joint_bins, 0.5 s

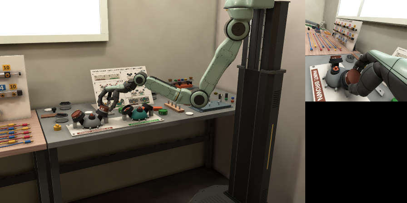R joints 35 19 94 -2 -55 24, 671 -381 103, 43 -5 -90, 54 -78 31, 50, tips 19 21 148, 31 90 150, 8 90 150, -13 52 67. Torso joints 630. Base. Camera 1129 1110 568, -44 -86 -27, -89 46 0

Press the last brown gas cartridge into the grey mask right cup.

134 127 112 151 151 122 77 128 128 128 128 128 128 128 128 128 128 128 128 128 128 128 128
